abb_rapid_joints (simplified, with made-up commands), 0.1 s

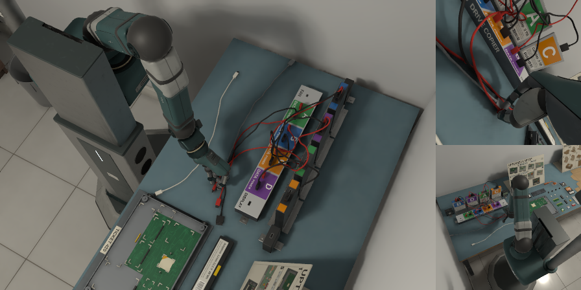R joints 108 46 135 -42 -28, -75 -404 21, -30 -3 -95, 6 -100 1, 0, tips 15 36 124, 17 54 123, 7 44 67. Torso joints 686. Base. Camera -520 -782 1431, 35 28 -89, 49 -87 -7
MoveAbsJ [108.2,46.1,134.9,-42.0,-27.5], v10, fine, tool0;
g_MoveTo 0.0;
Set_thumb [14.8,36.4,124.1];
Set_index [16.7,53.6,122.7];
Set_middle [6.8,44.0,67.3];
Set_torso [685.6];
Set_base [0.0,0.0,0.0];

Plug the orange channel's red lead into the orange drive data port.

MoveAbsJ [108.3,47.2,134.2,-41.9,-27.7], v50, fine, tool0;
Set_thumb [15.8,43.3,122.1];
Set_index [16.4,54.3,123.4];
Set_middle [6.6,43.8,67.9];
Set_base [0.1,0.0,0.0];
